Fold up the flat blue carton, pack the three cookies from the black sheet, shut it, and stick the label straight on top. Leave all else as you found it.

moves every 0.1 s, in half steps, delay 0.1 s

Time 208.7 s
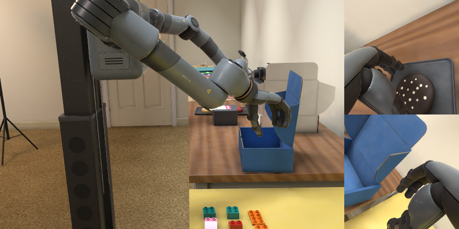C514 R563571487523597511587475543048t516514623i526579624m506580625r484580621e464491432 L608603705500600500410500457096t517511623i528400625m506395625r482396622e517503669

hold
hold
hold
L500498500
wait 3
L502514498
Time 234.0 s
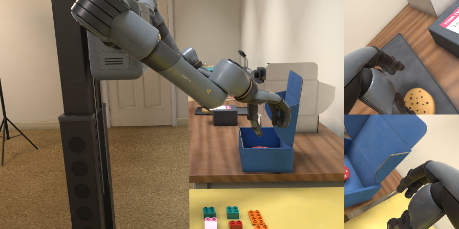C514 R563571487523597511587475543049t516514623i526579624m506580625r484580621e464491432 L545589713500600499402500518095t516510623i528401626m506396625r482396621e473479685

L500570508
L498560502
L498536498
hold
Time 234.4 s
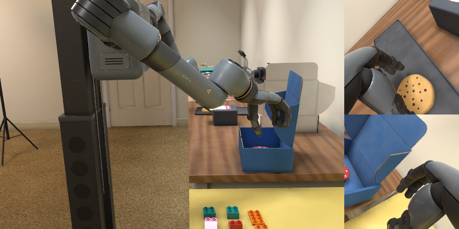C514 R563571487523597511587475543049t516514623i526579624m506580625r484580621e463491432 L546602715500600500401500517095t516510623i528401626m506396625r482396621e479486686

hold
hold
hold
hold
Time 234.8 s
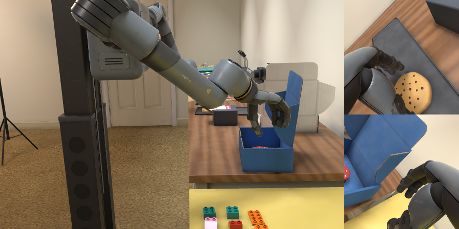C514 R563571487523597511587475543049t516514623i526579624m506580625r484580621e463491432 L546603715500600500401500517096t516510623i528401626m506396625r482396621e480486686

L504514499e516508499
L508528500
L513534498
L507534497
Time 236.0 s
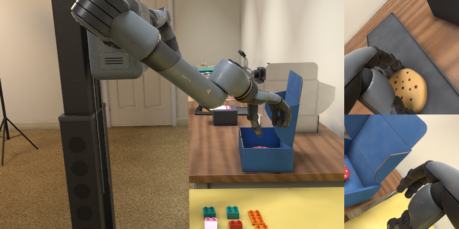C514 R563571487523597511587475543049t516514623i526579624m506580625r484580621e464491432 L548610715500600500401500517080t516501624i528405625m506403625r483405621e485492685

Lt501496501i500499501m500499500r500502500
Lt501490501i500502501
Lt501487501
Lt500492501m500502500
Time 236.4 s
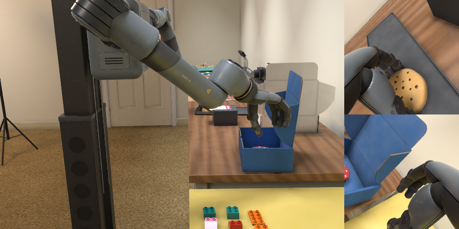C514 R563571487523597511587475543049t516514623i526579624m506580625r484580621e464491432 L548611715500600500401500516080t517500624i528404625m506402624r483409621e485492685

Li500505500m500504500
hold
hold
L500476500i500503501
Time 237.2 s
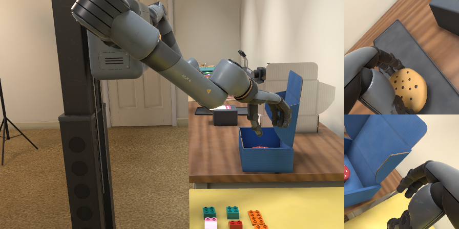C514 R563571487523597511587475543049t516514623i526579624m506580625r484580621e464491432 L548596714500600501401500517080t516500624i528404625m506403624r483409621e478482685

L500430471498504500500
L500448447498510500500
L501464423498514500500
L500482398498518500500
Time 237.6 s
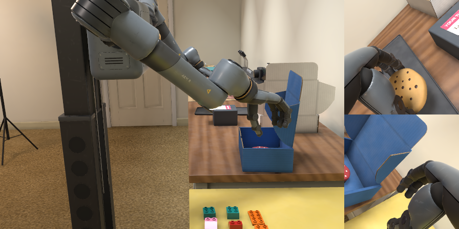C514 R563571488523597511587475543049t516514623i526579624m506580625r484580621e464491432 L548585704500600500403500523080t516500624i528404625m506403624r483408621e468474684

L501492384500520500500
L500496376500522500500
L501496374498522500500
L500496376498522502500
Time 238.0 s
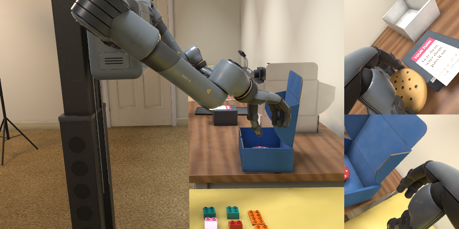C514 R563571487523597511587475543049t516514623i526579624m506580625r484580621e464491432 L547583681500600501407500536080t516500624i528404625m506403624r483408621e465472683

L498498375498522502500
L498498375498522500500
L501496382500520500500
L500496408500516500500
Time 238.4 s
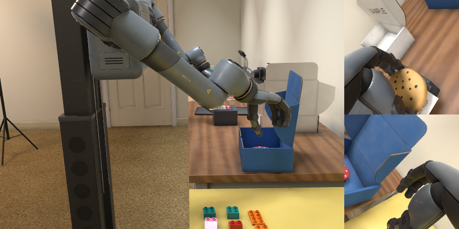C514 R563571487523597511587475543049t516514623i526579624m506580625r484580621e464491432 L547582651500600500415500552080t516500624i528404625m506403624r483408621e468472683

L498500436498510500500
L502498451498508500500
L502498451498508500500
L502498449500510500500e525506499
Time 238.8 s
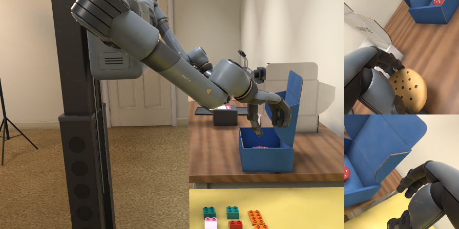C514 R563571487523597511587475543049t516514623i526579624m506580625r484580621e464491432 L547582638500600500419500558080t516500624i528404625m506403624r483408621e471474684

L507498432500512500500
L504500407500514500500
L505498393500516500500
L511498384500518500500
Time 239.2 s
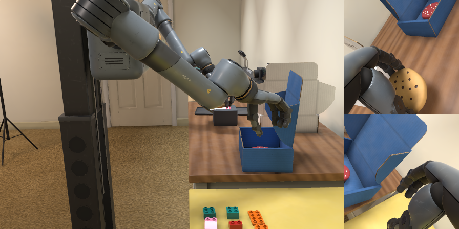C514 R563571487523597511587475543049t516514623i526579624m506580625r484580621e464491432 L548582621500600500425500566080t516500624i528404625m506403624r483408621e477481685

L514500378500518500500e552598506
L517500377500518500500
L518500379500516500500
L522500378498516500500
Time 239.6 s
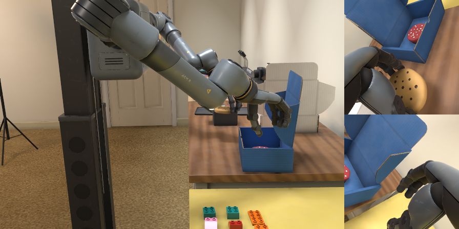C514 R563571488523597511587475543049t516514623i526579624m506580625r484580621e464491432 L551582597499600500433499574080t516500624i528404625m506403624r483408621e486497685

L527502383498514498500
L533502386500514498500
L538502389500514500500e588558428
L544502393498514500500e585540421
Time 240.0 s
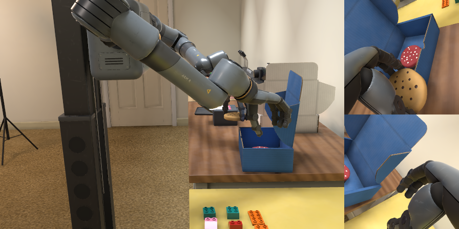C514 R563571487523597511587475543049t516514623i526579624m506580625r484580621e464491432 L557583572499600500441499581080t516500624i528404625m506403624r483408621e504517675

L548502393498514498500
L549502396498514498500t499493500i500504500
L545502407498512500500
L537504428500510500500
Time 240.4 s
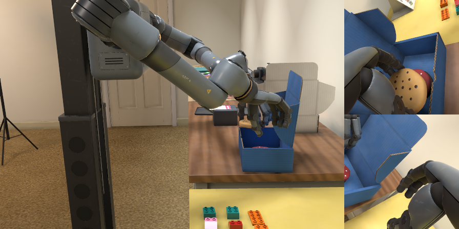C514 R563571487523597511587475543049t516514623i526579624m506580625r484580621e464491432 L567584549500600500450500587080t516500624i528404625m506403624r483408621e521525657

L526508452
L515518476498502498500
L506520491
hold
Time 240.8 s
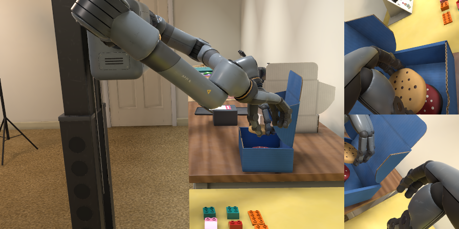C514 R563571487523597511587475543049t516514623i526579624m506580625r484580621e463491432 L572587540500600500454499589080t515500624i528404625m506403624r483408621e528527645

Lt502493501
hold
L500500500
L500510500
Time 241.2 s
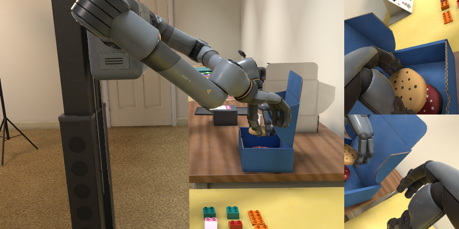C514 R563571487523597511587475543049t516514623i526579624m506580625r484580621e464491432 L572587540500600500454500589080t516500624i528404625m506403624r483408621e528528645

L498528500
L498548500
L500560500
L500558500
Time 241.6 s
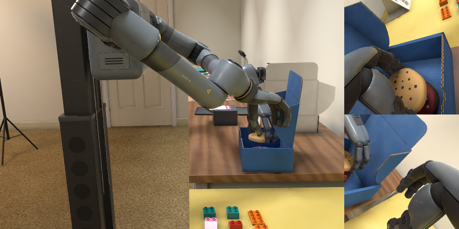C514 R563571487523597511587475543049t516514623i526579624m506580625r484580621e464491432 L572595540500600500454500589080t516500624i528404625m506403624r483408621e527531644

L500542500
L500524502t500496500i500502500m500502500
L498510500t500499500i500501500m500501500
Lt500501500i500499500m500499500r500499500
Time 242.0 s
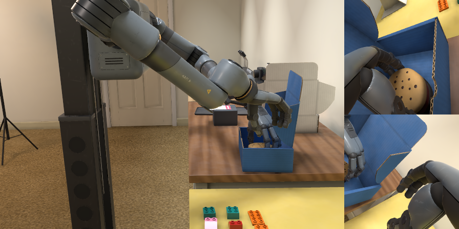C514 R563571487523597511587475543049t516514623i526579624m506580625r484580621e464491432 L572603540500600500454500589080t516500624i528404624m506403624r483408621e525535642

Lt500501500i500498500m500498500r500498500
Lt500502500i500497500m500497500r500497500
Lt500503500i500497500m500497500r500496500
Lt500506500i500496500m500496500r499492500
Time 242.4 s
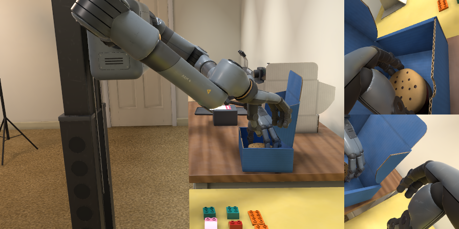C514 R563571487523597511587475543049t516514623i526579624m506580625r484580621e464491432 L572603540500600500454500589086t516503623i528401624m506400624r483406621e525535642

Li500498500m500498500
Lt501503500
hold
hold
hold
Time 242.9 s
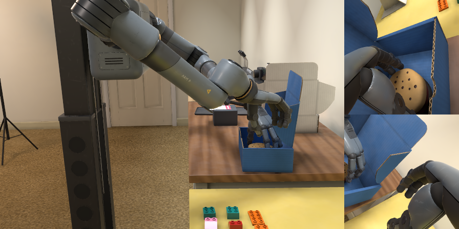C514 R563571487523597511587475543049t516514623i526579624m506580625r484580621e464491432 L572603540500600500454500589093t517508623i529399624m506398624r483399621e525535642

L502476500t500499500i500502500m500501500r500501500
L502450500t500495501i500504501m500502500r500504500
L502428500500498500500t500496500i500504500m500505500e515464515
L498420502500496500500t500496501i500503501m500502501r500505500e515462517
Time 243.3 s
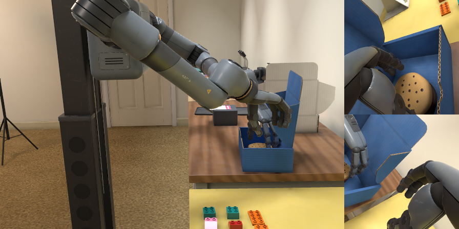C514 R563571487523597511587475543049t516514623i526579624m506580625r484580621e464491432 L572594540500600500453500588086t517504624i528402625m506400624r483402621e526531644

L500414502498488500500t500500499i500501499m500502500r500501500e509470518
L500416502496478497500t500497500i500504500m500505500r500504500
L499420504497472495500m500504500r500504500
L497422505497468495500t500496500i500505500m500505500
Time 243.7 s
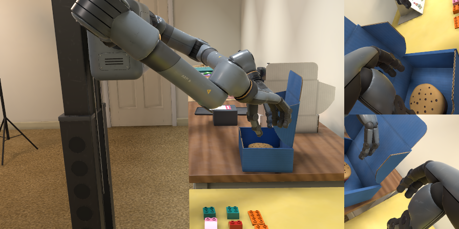C514 R563571487523597511587475543049t516514623i526579624m506580625r484580621e464491432 L572576541502600498441503581079t517501624i528406625m506405625r483406621e527527647

L499422506495464495500t500497500i500505500m500505500r500504500
L501422504495464495500t500497500m500505500r500504500
L504422503495464495500t500497500i500505500m500505500r500504500
L508422502495464495500t500494500i500505500m500505500r500504500e515484485
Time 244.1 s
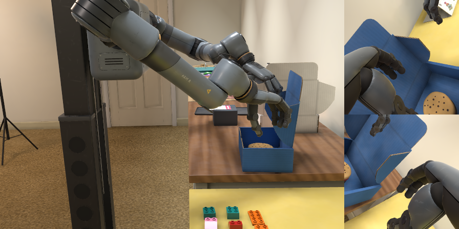C514 R563571487523597511587475543049t516514623i526579624m506580625r484580621e464491432 L572559542507600495422508562070t517498624i527411625m506410625r484411621e528526647

L516424499497466495500t499497500i500505500m500505500r500504500e521480478
L525426497497466495500t499495500i500505500m500505500r500504500e527476469
L533428496499464494500i500504500m500505500r500504500
L540428494499464494500t500495500i500505500m500505500r500505500
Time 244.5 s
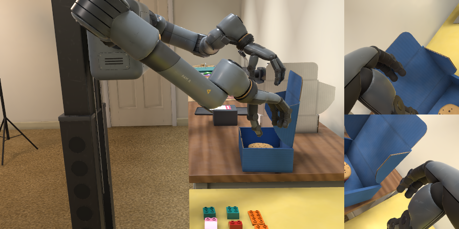C514 R563571487523597511587475543049t516514623i526579624m506580625r484580621e464491432 L576545541511599495410512542060t517493624i527417625m506416625r484415621e531522643

L544432495499466494500t500492500i500504500m500505500r500505500
L546436493499468494500t501500500i500501500m500501500r501507500
L551458492499474496500t500496500i500504500m500502500
L556482493499482496500i500505500m500505500
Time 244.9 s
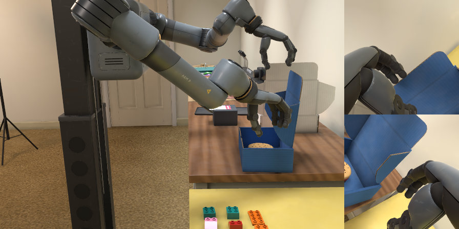C514 R563571487523597511587475543049t516514623i526579624m506580625r484580621e463491432 L587530540516599497403516516051t517488624i526421625m506420625r485423621e538515631

L556504495t500492500r500504500
L548516495t500496500i500504500m500505500e504492489
L527514497t500495500i500502500
Lt500498499i500502500
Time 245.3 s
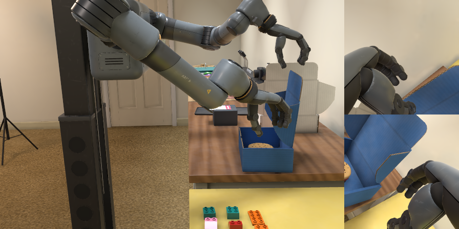C514 R563571487523597511587475543049t516514623i526579624m506580625r484580621e463491432 L597532539517599498402517513040t517483624i526426625m506426625r485426621e539514628

Lt500493498i500504499m500502499
Lt500499500i500499500m500501500
Li500499500
L502500500
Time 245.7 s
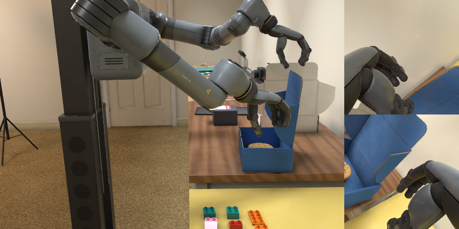C514 R563571487523597511587475543049t516514623i526579624m506580625r484580621e464491432 L597532539517598498402517513035t517479624i526427625m506427624r485427621e539514628

L500508500t500499500i500501500r500502500
L498522500499500496500t500494499i500503500m500502500
L496532499499500494500t500497500i500502500r500503500
L496536501499500494500t500497500m500501500r500504500
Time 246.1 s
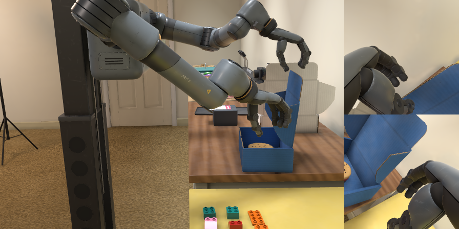C514 R563571487523597511587475543049t516514623i526579624m506580625r484580621e464491432 L597536538520598497403520513031t517476623i526429625m506429625r485429621e538516629

L494536501499500494500t501491498i500505499m500503499r501506500
L496534501499500494500t500496500i500505500m500505500
L496528501t500497500r501506500
L498514500t499500501i500503500m500504500r501506500
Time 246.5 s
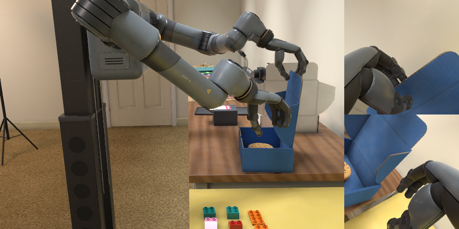C514 R563571487523597511587475543049t516514623i526579624m506580625r484580621e464491432 L596542539523597497404524513022t517471623i525433624m506432624r486434621e537520630

Lt500498500i500504500m500505500r501506500
Lt500497500i500504500m500505500r501506499
Lt500496500i500504500m500505500r501506499
Li500504500m500505500r501506500
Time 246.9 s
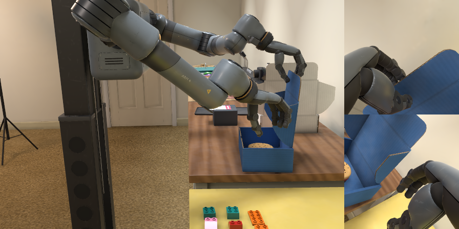C514 R563571487523597511587475543049t516514623i526579624m506580625r484580621e464491432 L596544538523597497404524513014t517469623i525438624m506438624r486442621e537521630

Lt500496500i500504500m500505500r500505500
Lt500496500i500504500m500505500r500505500
Lt500496500i500504500m500505500
Lt500498500i500504500m500505500r500501500
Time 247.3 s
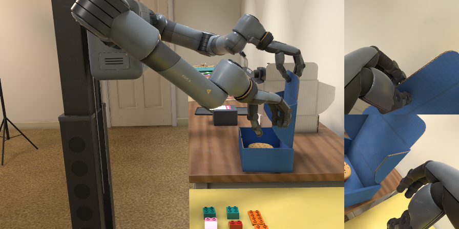C514 R563571487523597511587475543049t516514623i526579624m506580625r484580621e464491432 L596543538523597497404524513005t517465624i524443625m506444625r487447622e537520630

Lt500501500i500505500m500504500
Li500505500m500503500
Lt501491498i500503499m500502499r500503499
Lt502481494i500507497m500503498r500504498
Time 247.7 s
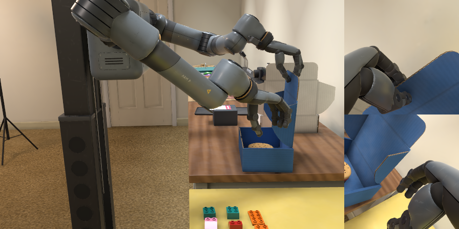C514 R563571487523597511587475543049t516514623i526579624m506580625r484580621e464491432 L596543538523597497404524513001t517466624i524448625m506448625r487447622e537520630

Lt503473489i499511494m500506496r500504498
Lr500505498
L491500502500500492500t503475490i499512494m500508496
L473500505496500477500
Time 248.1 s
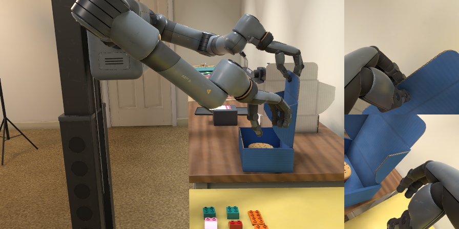C514 R563571487523597511587475543049t516514623i526579624m506580625r484580621e464491432 L596544539524597497404524513000t517462623i524448624m506448624r487447621e537521630

L458502506495500466500e486514528
L456506505495500464500e485518525
L462508505495500462500e484522519
L469510504495500462500
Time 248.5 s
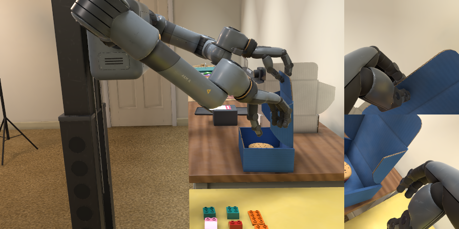C514 R563571487523597511587475543049t516514623i526579624m506580625r484580621e464491432 L588544540549587494414550512000t516462623i524447624m506447625r487447622e533525636

L473514503495500464500
L473516503495500464500
L473518503495500462500t504477490i499514494m500509495r501507497
L477522502495500462500e490518500
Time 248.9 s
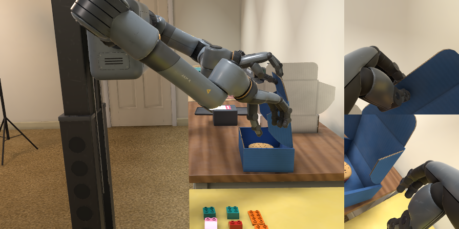C514 R563571488523597511587474543049t516514623i526579624m506580625r484580621e464491432 L583545541571570491431572510000t516461623i524447624m506447625r487446622e530530638

L481524502493500464500e493516496
L482526500493500464500e493518493
L484530501495498464500e493522486
L485534501495500464500e491522482
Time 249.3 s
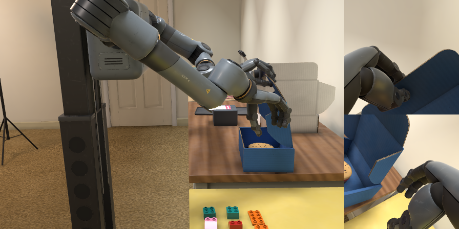C514 R563571488523597511587474543049t516514623i526579624m506580625r484580621e464491432 L578548541587547488453588506000t516461623i524446624m506447625r487446622e528533637

L487540502495500464500e492522480
L490544500496500469500
L492548500496500477500
L494550499498500489500
